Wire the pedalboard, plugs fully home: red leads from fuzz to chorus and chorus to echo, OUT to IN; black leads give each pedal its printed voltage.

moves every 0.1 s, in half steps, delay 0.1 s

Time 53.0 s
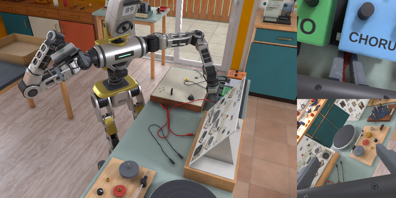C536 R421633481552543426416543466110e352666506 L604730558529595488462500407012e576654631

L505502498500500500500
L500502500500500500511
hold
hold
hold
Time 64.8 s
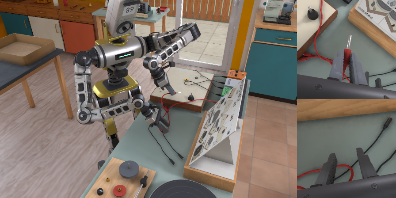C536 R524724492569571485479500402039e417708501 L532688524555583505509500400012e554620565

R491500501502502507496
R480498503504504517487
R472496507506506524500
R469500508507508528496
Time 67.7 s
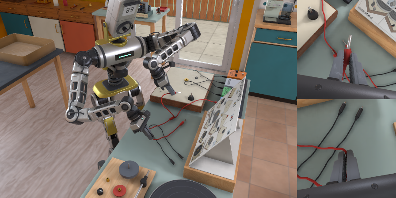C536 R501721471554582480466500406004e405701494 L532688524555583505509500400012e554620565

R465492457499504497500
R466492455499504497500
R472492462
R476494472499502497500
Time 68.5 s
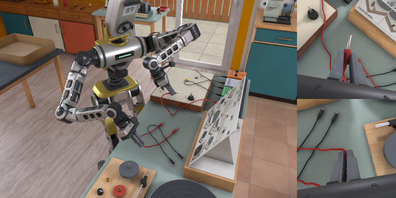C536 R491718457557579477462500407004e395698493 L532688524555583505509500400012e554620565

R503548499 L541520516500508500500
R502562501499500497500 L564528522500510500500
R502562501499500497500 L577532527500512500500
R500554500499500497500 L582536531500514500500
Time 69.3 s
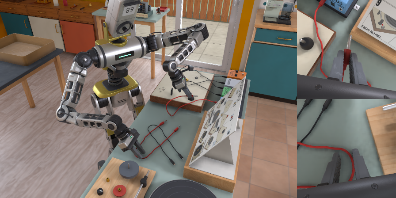C536 R491736457559577476462500407024e392703498 L559701534555584496493500400012e571628588

R499496502 L576534554500516500500e534570615
R501480503 L568528564498514499500e519572625
R500460500498500499503 L561524572499514497500e503564629
R500440500499498497500 L558524578501514498500e485560631
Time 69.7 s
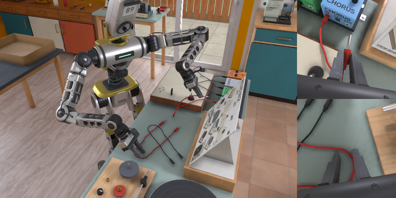C536 R491734457559577476462500407024e392703498 L575708546553584489481499402012e578642614

R503426503500494496508 L558522579500514500500
R504416506498490495500 L555520581500514500500
R505414508496488492504 L553516582500512500500
R505422508497488490500 L549512585500508500500
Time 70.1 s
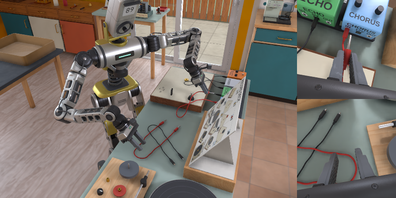C536 R491718458563575477466500406033e392698494 L588713564552583483470499405012e571654643

R505434508496488492500 L548508589501504498500
R504450506498490495500 L547506590501504498500
R503468503500494496500 L547504590
R502484501 L545502590
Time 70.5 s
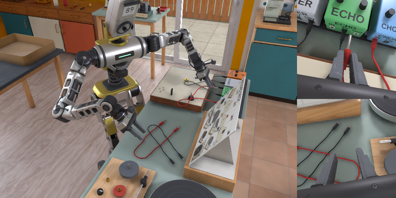C536 R492704460569570481474500403037e392694491 L599715583552583481466500406012e554662664

R500496500501500498503 L545502590500502500500e435514542
L545502590e443512532
L545502590501502498500e452504525
L545502590e460496521
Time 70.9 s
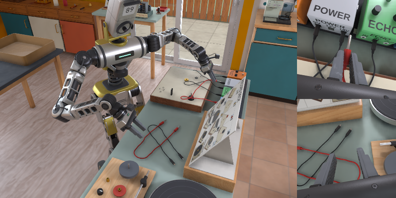C536 R493702460570569482475500403040e392693491 L608716604551583480464499407012e539664674

L545502590500502500500e466498517
L546510588500504500500e477500511
L544520581e487500506
L532540557e501506498
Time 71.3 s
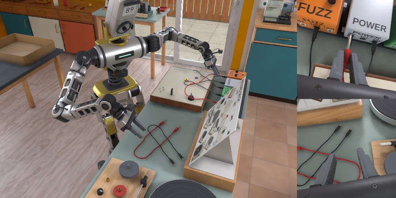C536 R493702460570569482475500403040e392694491 L618717624551583479463499407012e532664678

L519558529e509516493
L512554509
L506538502
L499526502
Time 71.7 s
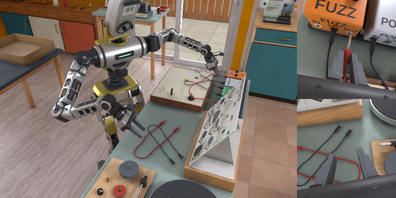C536 R493702460570569482475500403040e392693491 L624727632552583479462499407012e533666677

L497516503
hold
hold
hold
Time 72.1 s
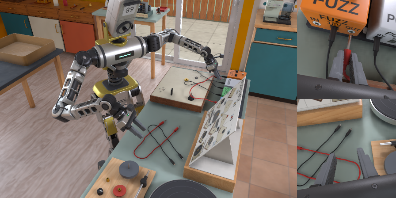C536 R493702460570569482475500403040e392694491 L624729632552583479462500407012e534667676

L500504500
L503504499
L505502498
L508502496502500501500
L508502495
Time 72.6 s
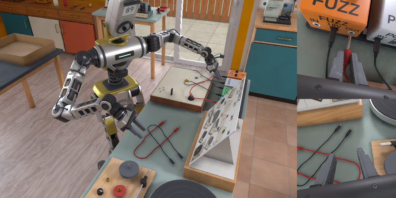C536 R493702460570569482475500403040e392693491 L625730632551583479462500407012e535667676

L508500495
L510500497
L512500496
L515500493
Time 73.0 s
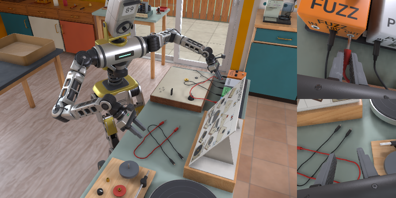C536 R492702460570569482475500403040e392693491 L626730631551584480462500407012e537666675

L520502493
L515502495
L512500496
L515502493
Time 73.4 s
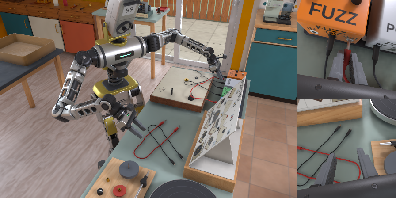C536 R492702460570569482475500403040e392693491 L628730630551584480462500407012e539666674

L518502492
L518500492
L521500491
L521500491
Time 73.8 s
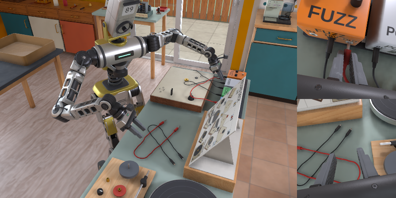C536 R492702460570569482475500403040e392693491 L630730630550584480462500407013e541666673

L525502490
L503504499500500500500
L500502500500500496500
hold
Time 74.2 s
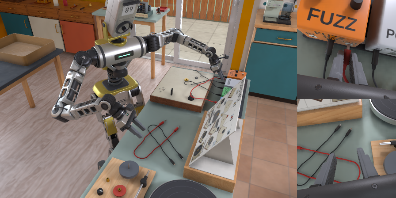C536 R492702460570569482475500403040e392694491 L630730629549585480462500407012e542665673

hold
hold
hold
L503502499497502497500
L503504497495502496500
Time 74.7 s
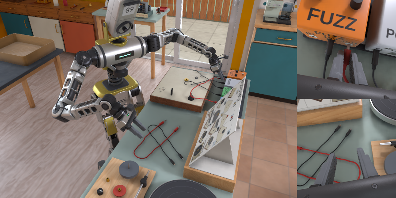C536 R493702460570569482475500403040e392693491 L630730629550584480462501407012e541665673

L505506498495502496500
L508506496
L510506495
L513506494
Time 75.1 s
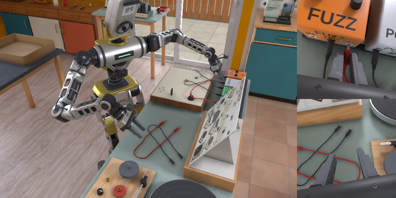C536 R492702460570569482475500403040e392693491 L630730629551583478462499408012e541665673

L515506493
L520506493
L522506491
L525506490
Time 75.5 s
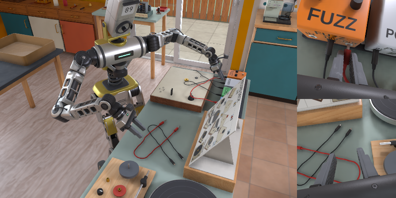C536 R492701460570569482475500403040e392693491 L630730629550584478462499408012e541665673

L528506489
L504506500499500497500
hold
hold
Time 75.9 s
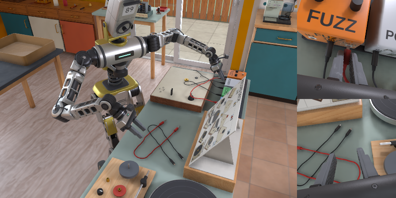C536 R493702460570569482475500403040e392694491 L631730629550584478462499408012e541665673

hold
L500506500
hold
L502502501500500500500
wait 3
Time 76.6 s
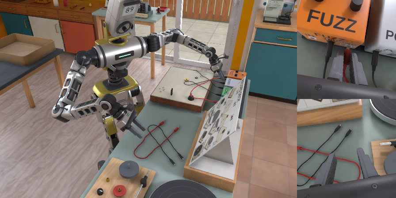C536 R493702460570569482475500403040e392693491 L631730629550584478462499408012e541665673

L500500500
hold
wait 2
L500500500500500500510
L500500500500500500506
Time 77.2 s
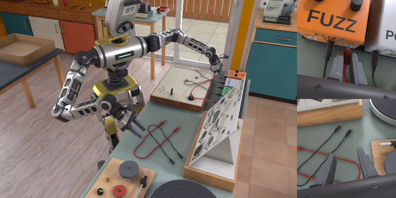C536 R493702460570569482475500403040e392693491 L631730629550584478462499408012e541665673

hold
hold
hold
hold
L500500500500500500481
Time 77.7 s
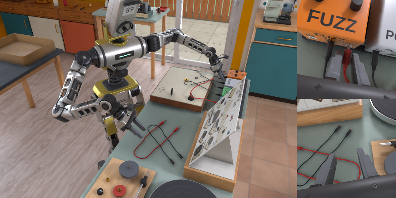C536 R493702460570569482475500403040e392693491 L631730629550584478462499408018e541665673

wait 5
L502502501
L504504500499500497500
L508506496500500496500
L510506495
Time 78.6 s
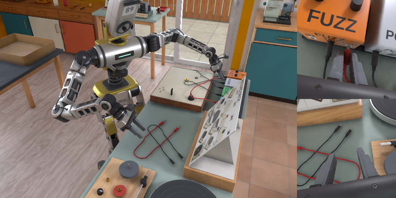C536 R492702460570569482475500403040e392693491 L631730629551583478462499408012e541665673

L515506495
L517506494
L520506493
L522506491
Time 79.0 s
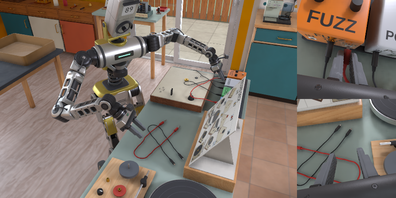C536 R492702460570569482475500403040e392693491 L631730629551583478462499408012e542665673

L522506491
hold
hold
R501502503
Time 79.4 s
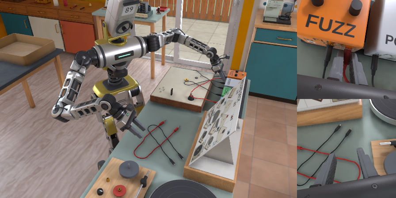C536 R492702460570569482475500403040e392693491 L633730628551583478462499408012e543665672

R492510516501494503500 L508506496
R480520531502486507500 L503506499500500496511
R465528547501482509500 L500506500
R454536560502478511500 L500502500
